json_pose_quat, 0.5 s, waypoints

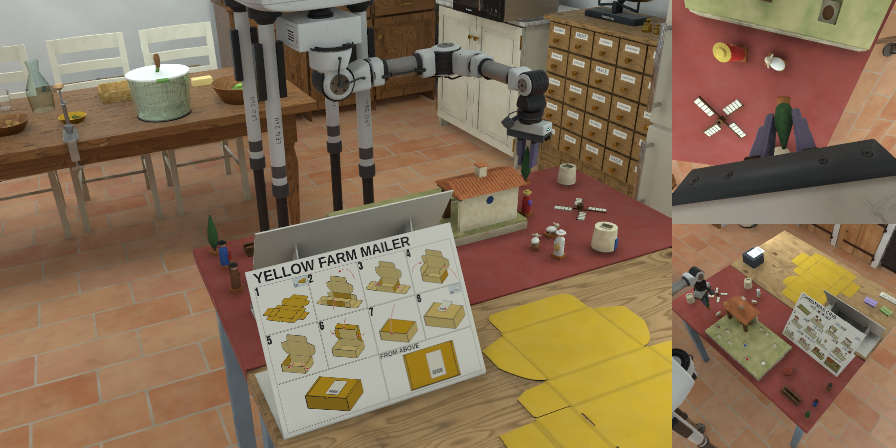R 651 402 111, 1 0 -100, -93 -38 -1, 23. Base. Camera 2059 -751 847, -82 33 -46, 40 92 -5
{"arm": {"position": [0.651, 0.402, 0.111], "rotation": [0.002, -0.829, 0.559, -0.002], "gripper": 0.023}, "base": [0.000, 0.000, 0.000]}

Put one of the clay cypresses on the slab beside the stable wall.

{"arm": {"position": [0.656, 0.389, 0.270], "rotation": [0.001, -0.828, 0.560, -0.002], "gripper": 0.001}}
